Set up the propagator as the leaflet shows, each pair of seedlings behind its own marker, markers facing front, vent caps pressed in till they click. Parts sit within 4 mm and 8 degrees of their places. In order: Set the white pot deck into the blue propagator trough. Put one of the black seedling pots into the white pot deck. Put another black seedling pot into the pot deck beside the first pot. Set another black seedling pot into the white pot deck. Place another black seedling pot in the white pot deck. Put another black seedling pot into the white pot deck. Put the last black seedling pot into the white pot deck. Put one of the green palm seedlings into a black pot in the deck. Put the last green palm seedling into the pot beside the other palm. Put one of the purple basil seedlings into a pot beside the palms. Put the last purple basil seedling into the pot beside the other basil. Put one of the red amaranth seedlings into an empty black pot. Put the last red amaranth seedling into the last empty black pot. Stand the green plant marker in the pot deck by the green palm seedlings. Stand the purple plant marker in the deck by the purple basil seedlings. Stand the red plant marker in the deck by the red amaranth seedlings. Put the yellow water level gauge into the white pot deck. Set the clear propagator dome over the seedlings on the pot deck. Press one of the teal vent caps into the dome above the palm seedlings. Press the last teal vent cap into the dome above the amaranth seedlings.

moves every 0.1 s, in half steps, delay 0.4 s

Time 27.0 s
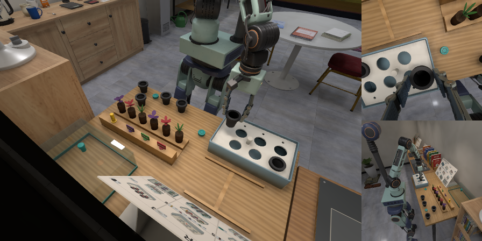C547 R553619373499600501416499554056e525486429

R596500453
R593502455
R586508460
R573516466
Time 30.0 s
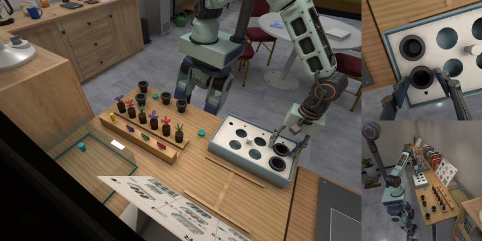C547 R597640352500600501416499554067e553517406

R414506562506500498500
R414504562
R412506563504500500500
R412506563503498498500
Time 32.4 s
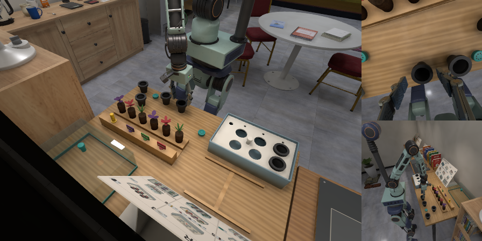C547 R501641420508599511415501553074e491488440

R500520500
R502520499
R500516500
R500512500
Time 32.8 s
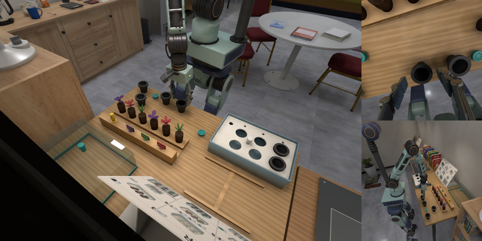C547 R501641421508599512415500553074e492488439

R500508500
hold
hold
hold
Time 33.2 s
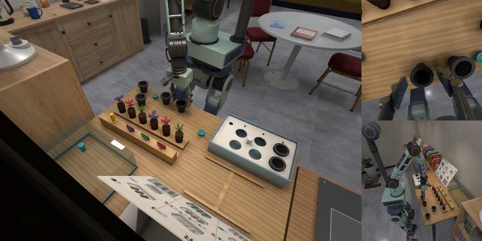C547 R501645421508599512415500553074e491491435

R500500500500500500470
hold
hold
hold
hold
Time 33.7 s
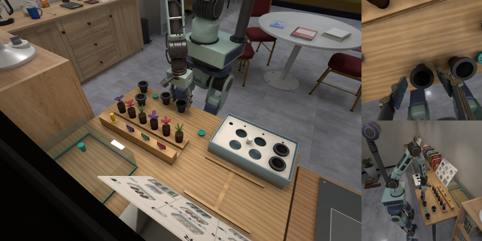C547 R501646421507599512415500553074e491491434

hold
hold
hold
R500472500
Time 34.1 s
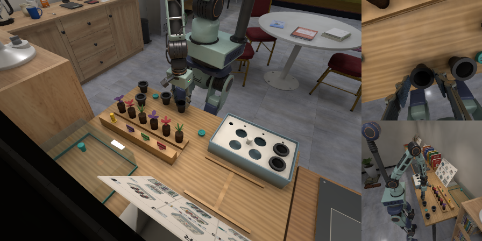C547 R501646421508599512415500553057e491491434

R500442500
R500416500
R502402496502500499500
R517408482
R536428463
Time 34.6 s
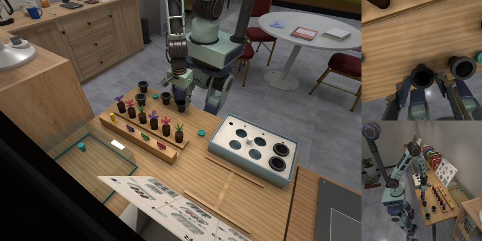C547 R501644420507599512415500553056e491490436

R554458440
R569488425
R578500417
R578500417
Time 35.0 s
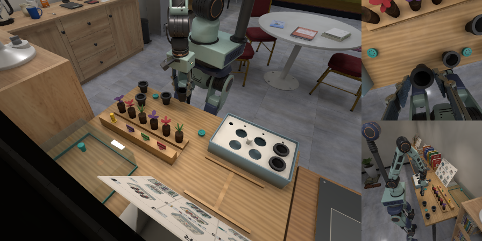C547 R502624419507599512415500553056e499478453

R577500420e510526444
R576500418e510528444
R576500418
R574500420
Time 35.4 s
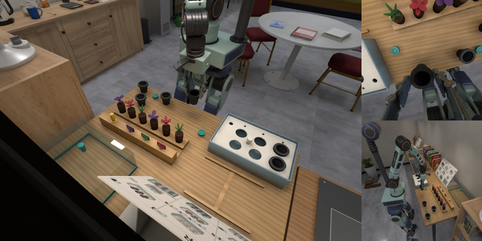C547 R516619404507599513415499553056e504479447

R574500419
R574500420
R576500418
R577502420
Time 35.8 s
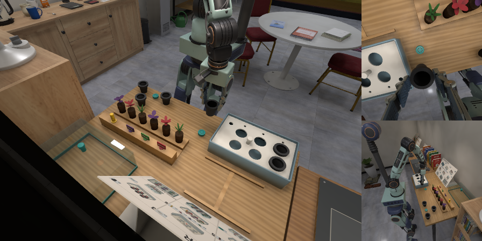C547 R533619386507599513415499553056e507485434

R576502421
R573502421e537552450
R569508425e538558452
R559516436e538554459
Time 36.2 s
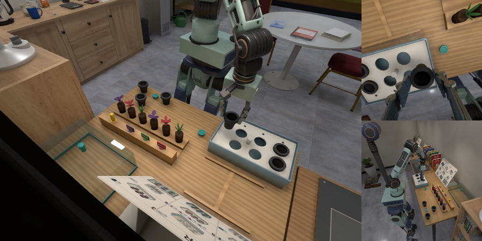C547 R549619369507599513415499553056e514494421

R538524459
R517528482
R504520495
hold
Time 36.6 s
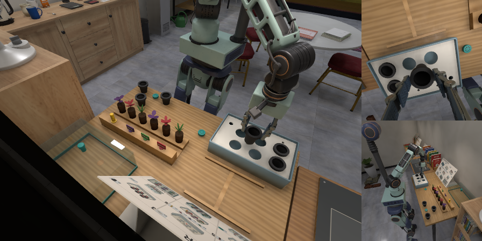C547 R566620352507599513415499553056e523506409

hold
hold
R498520501
R500542500
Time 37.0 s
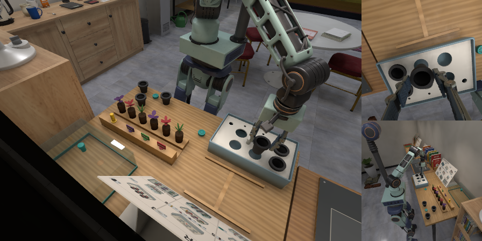C547 R571625346507599512415500553056e527513404

R500558500497500499500
R502562499
R501552502
R500536500
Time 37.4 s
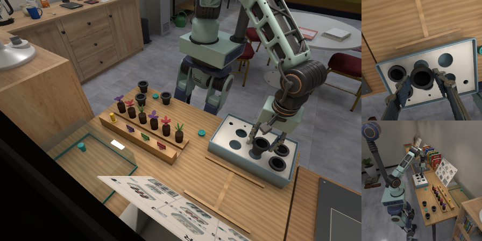C547 R571628346507599512415500553056e527514404

R498518501
R500508500500500500511
R500502500
hold
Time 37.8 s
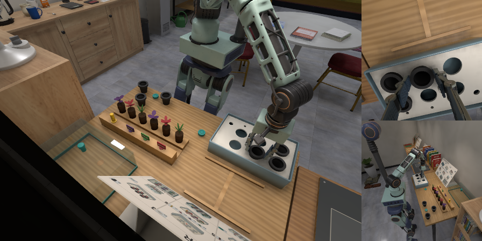C547 R571640346508599511415500553056e529520401

R500500500
hold
hold
R497474502
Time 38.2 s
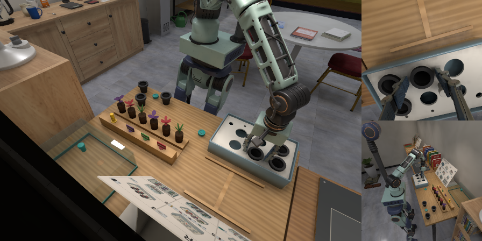C547 R571642346507599511415500553067e529521400

R489450509500500500507
R468448532
R446462553e454440536
R431480567e446442542
R424494574
R423500577
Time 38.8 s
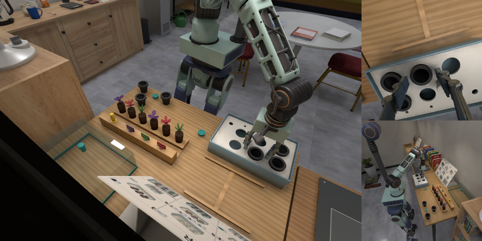C547 R570636347508599511415501553068e528517402

R421500577
R421500577
R422500578
R422500578
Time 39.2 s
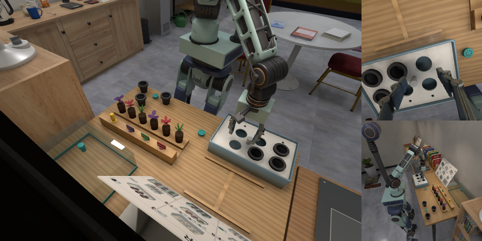C547 R556631361508599510416501553074e517504411

R422500575e458474546
R421500577
R422500575
R423500577
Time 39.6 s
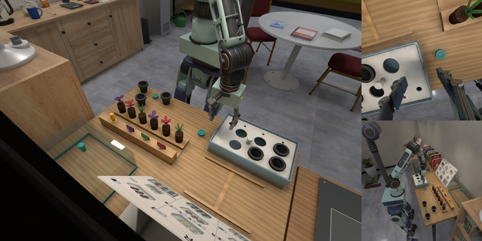C547 R539631378508599510416501554074e509494422

R422500575
R422500575503500501500
R422500578
R421500577
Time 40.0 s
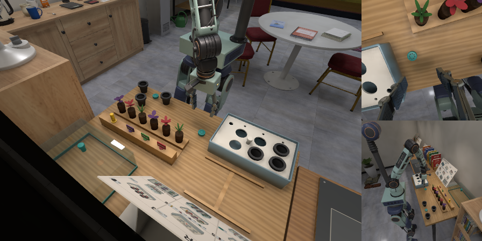C547 R522631394508599510416501553074e500488433

R419500578
R421500577
R427504575e472496549
R435522565e465510527
